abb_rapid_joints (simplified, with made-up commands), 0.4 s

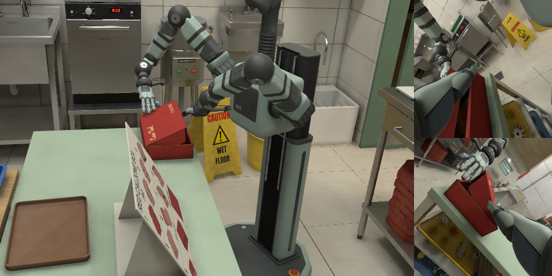R joints 151 29 -42 116 -61 -37 -85, 383 -294 898, 10 27 -96, 33 90 29, 28, tips 47 87 63, 24 125 76, 4 130 85, -15 122 82. L joints 133 14 58 130 8 -3 -63, 289 -91 904, -1 -12 -99, 6 99 -12, 24, tips 47 -87 63, 22 -121 81, 4 -125 90, -15 -120 84. Torso joints 622. Base. Camera 1161 1317 1674, -49 -75 -44, -85 53 5
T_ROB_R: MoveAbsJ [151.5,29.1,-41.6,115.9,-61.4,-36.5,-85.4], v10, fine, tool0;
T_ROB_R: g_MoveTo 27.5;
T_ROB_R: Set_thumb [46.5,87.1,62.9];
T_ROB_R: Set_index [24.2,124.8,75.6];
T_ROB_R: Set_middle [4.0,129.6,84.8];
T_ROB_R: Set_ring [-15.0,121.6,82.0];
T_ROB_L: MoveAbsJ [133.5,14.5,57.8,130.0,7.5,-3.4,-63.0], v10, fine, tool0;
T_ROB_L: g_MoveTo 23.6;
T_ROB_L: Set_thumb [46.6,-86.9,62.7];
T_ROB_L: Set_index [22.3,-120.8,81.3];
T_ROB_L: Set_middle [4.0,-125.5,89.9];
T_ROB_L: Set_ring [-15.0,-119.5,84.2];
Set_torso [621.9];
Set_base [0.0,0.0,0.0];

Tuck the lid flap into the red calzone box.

T_ROB_R: MoveAbsJ [150.7,27.9,-41.3,116.3,-60.4,-35.7,-86.3], v20, fine, tool0;
T_ROB_R: g_MoveTo 12.5;
T_ROB_R: Set_thumb [46.5,87.1,63.0];
T_ROB_R: Set_index [26.3,115.0,87.0];
T_ROB_R: Set_middle [3.9,128.8,85.7];
T_ROB_R: Set_ring [-15.0,121.7,81.9];
T_ROB_L: MoveAbsJ [133.4,14.6,57.7,130.5,7.4,-2.8,-62.9], v10, fine, tool0;
T_ROB_L: g_MoveTo 23.9;
T_ROB_L: Set_thumb [47.3,-87.2,62.7];
T_ROB_L: Set_index [22.3,-120.8,81.2];
T_ROB_L: Set_middle [4.0,-128.6,85.8];
T_ROB_L: Set_ring [-17.8,-125.1,77.6];
